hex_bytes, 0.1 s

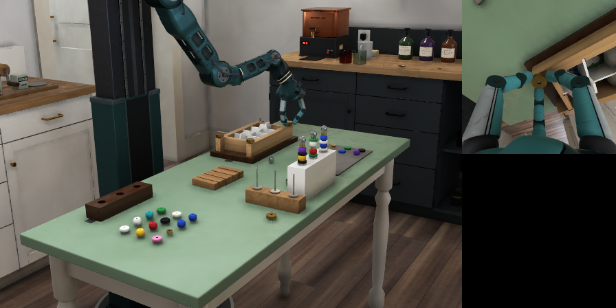R 211 562 2179, -1 100 -1, -100 0 8, 25, tips 0 -21 152, 19 11 152, -18 10 152. Base. Camera 644, -1 30 95, 100 2 0

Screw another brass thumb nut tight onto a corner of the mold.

7FD7FF7F37F580B5D3D2680080080081C80E8037D781B802800800800
